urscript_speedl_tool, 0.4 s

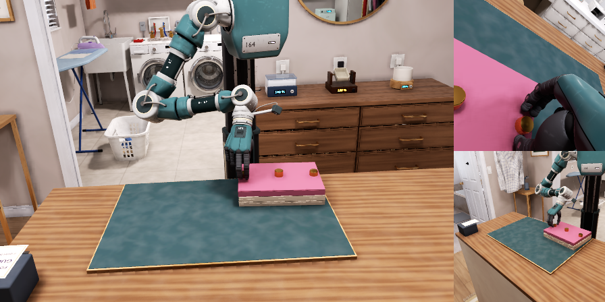R 32 532 1092, 0 100 0, -22 0 -98, 33, tips 15 23 124, 24 71 126, 7 71 125, -10 39 63, -21 38 58. Base. Camera 1495, -2 39 92, 100 4 0

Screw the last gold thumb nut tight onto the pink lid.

speedl(in_tool([0.000, -0.001, 0.000, 0.01, 0.00, -2.07]), a=5)
rq_move(167)
set_thumb([0.000, 0.000, 0.000])
set_index([0.000, 0.000, 0.000])
set_middle([0.000, 0.000, 0.000])
set_ring([0.000, 0.000, 0.004])
set_little([-0.001, 0.004, 0.003])
set_base([0.000, 0.000, 0.000])
